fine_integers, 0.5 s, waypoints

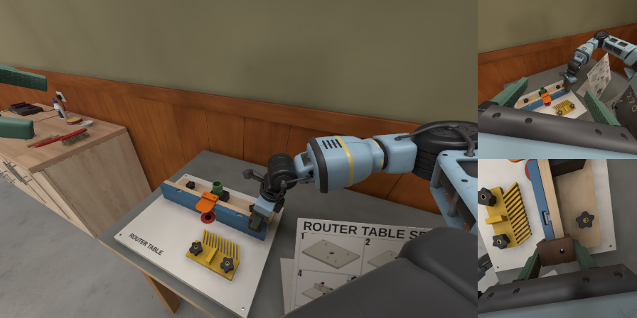R 420 -214 112, 15 16 -97, 70 -72 -1, 57. L 401 140 526, 25 -88 -40, -96 -17 -21, 110. Base. Camera 104 -30 593, 77 -28 -57, -34 -94 0
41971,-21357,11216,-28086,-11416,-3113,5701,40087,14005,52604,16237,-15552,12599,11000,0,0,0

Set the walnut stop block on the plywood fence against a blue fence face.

41931,-21356,9934,-28080,-11418,-3120,4615,40012,14010,52632,16252,-15523,12662,11000,-12,-6,-1
